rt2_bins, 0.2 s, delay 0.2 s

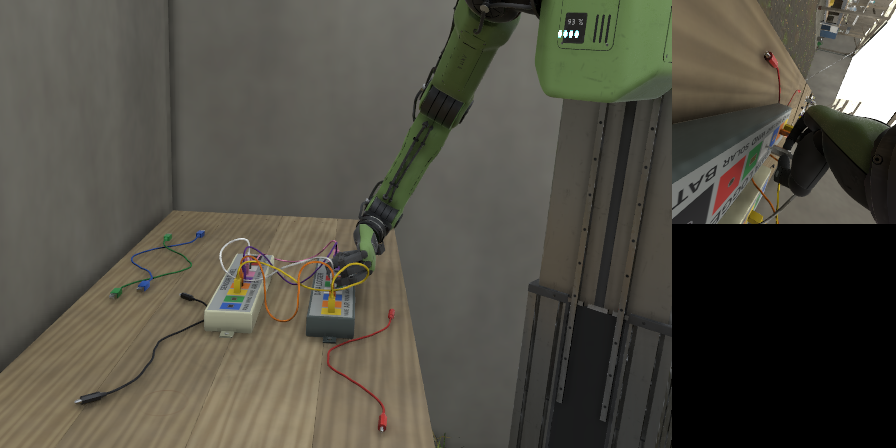R 113 -475 71, 85 -35 -40, 35 93 -10, 1, tips 18 35 106, 18 57 108, 7 45 62, -10 44 56. Base. Camera 1026 418 543, -69 -67 -27, -70 71 4

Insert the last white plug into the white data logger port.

0 128 127 125 128 128 124 255 129 129 127 129 127 127 128 128 128 128 128 128 128 128 128
